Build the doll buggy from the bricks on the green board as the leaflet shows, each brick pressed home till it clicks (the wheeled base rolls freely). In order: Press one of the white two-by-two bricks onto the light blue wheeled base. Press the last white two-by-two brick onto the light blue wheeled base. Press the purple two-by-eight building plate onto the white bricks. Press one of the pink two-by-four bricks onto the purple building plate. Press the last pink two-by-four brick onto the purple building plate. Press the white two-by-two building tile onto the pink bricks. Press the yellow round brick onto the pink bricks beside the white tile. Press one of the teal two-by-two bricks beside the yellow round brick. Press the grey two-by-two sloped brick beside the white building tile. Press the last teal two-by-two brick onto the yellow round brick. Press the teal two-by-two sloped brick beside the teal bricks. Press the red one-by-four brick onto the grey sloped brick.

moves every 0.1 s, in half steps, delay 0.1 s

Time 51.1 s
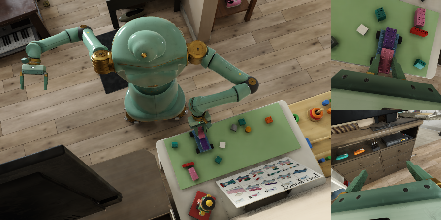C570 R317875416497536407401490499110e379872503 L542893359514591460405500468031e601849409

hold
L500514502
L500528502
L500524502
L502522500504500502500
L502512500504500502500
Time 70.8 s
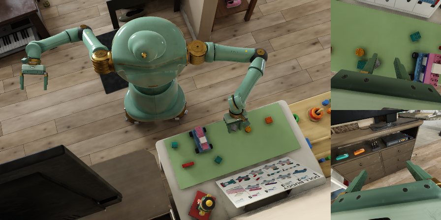C570 R317875416497535407401490499110e379872503 L589888362510592462404500473048e614842448

L584524527
L569526524500502500500
L542528515
L517530506
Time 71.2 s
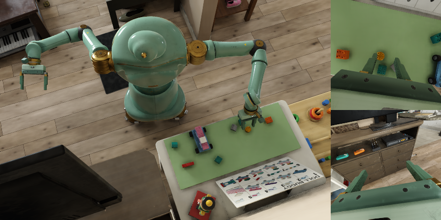C570 R317875416497535407401490499110e379872503 L607893368509592462403499475048e614843460

L502520502
hold
hold
hold
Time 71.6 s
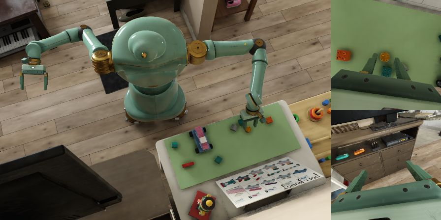C570 R317875416497536407401490499110e379872503 L609897368509592462403500475048e614843461

hold
L502510496500502500500
L501524494
L502540496500502500500
L502544498500502498500
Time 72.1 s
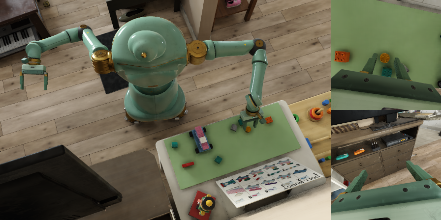C570 R317875416497536407401490499110e379872503 L610900368509592462403500476048e614843460

L502534500
L500522500
L500510500
hold
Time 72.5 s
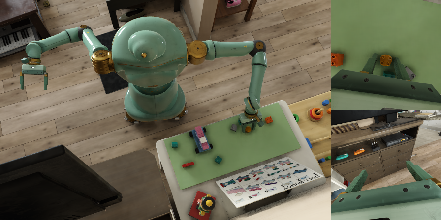C570 R317875416497536407401490499110e379872503 L610908367510592462403500476048e614844459

hold
L498500502500500500460
L498500502500500500460
L500498500500500500460
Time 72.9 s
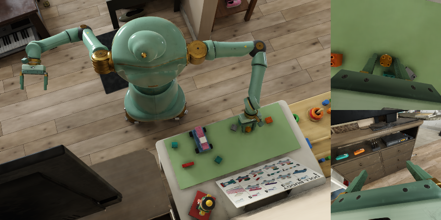C570 R317875416497536407401490499110e379872503 L610908367510592462403500476047e614844459

L500498500500500502490
L500500500500500500490
L500500500500500500490
hold
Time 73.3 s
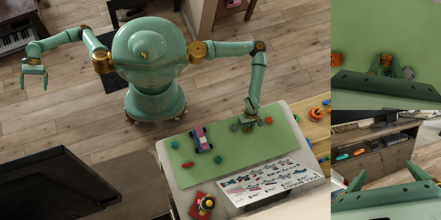C570 R317875416497536407401490499110e379872503 L610908367509592462403500476030e614844459

hold
hold
hold
L490478499
L473456497
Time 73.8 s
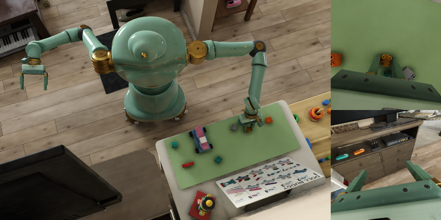C570 R318875416497536407401490499110e379872503 L609908367509592462403500476030e614844459

L445450492500498500500
L422456489500496500500
L410458486
L408460486500498500500
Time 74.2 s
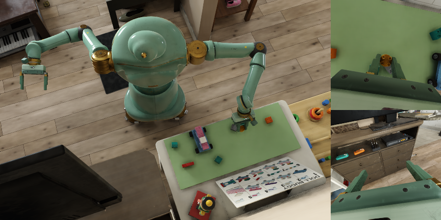C570 R317875416497536407401490499110e379872503 L596898365510592462403500475030e614843456

L408462486500496500500
L408462486500496500500
L408462486500496500500
L406464486e480486414
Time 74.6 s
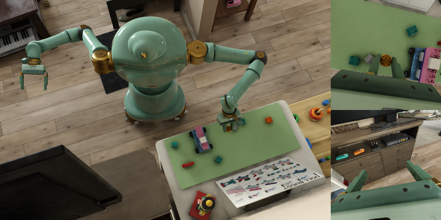C570 R317875416497536407401490499110e380872503 L576889362511592462404500472030e614843443

L408466484500498500500e476480412
L408466486500496500500e468480409
L406470486502496502500e459478408
L410478486500496502500
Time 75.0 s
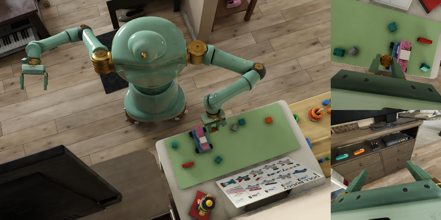C570 R317875416497536407401490499110e380872503 L555882359512592463405500469030e609840424

L430504490
L455526495
L481534496500500500500
L495530494
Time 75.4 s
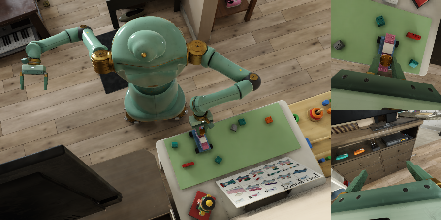C570 R317875416497536407401490499110e380872503 L542884357513592463405500468030e601839409

L500516496
hold
hold
hold
hold
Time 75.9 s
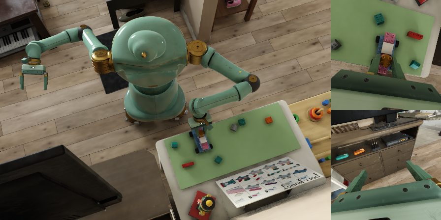C570 R317875416497536407401490499110e380872503 L542887356513592463405500468030e600841408

hold
L502500502
L502500502500502500500
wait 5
L500506498
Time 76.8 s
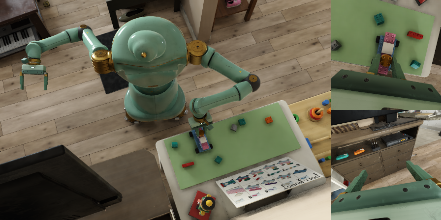C570 R317875416497536407401490499110e379872503 L542887356512592463405500469030e600841408

L502512496
L502516496
L500516500
L500516502
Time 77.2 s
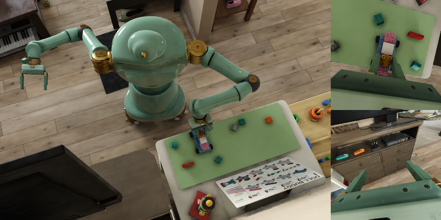C570 R317875416497535407401490499110e379872503 L542889355513592463405500469030e600842408

L500510500502500502500
L500502500
L500494500
L500492500
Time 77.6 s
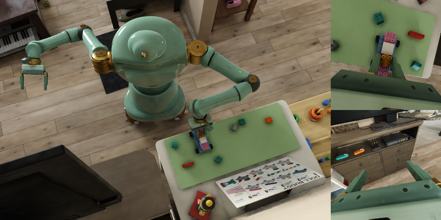C570 R317875416497536407401490499110e379872503 L542889356512592463405500469030e600842408

L500492500
hold
hold
hold
L500510502
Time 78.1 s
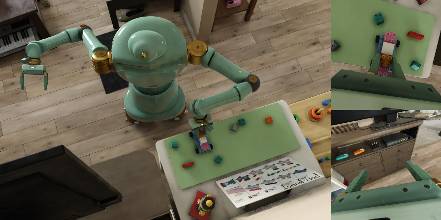C570 R317875416497536407401490499110e379872503 L542888355512592464405500469030e600842408

L500522502
L500516500
L500516502504500500500
L502508500
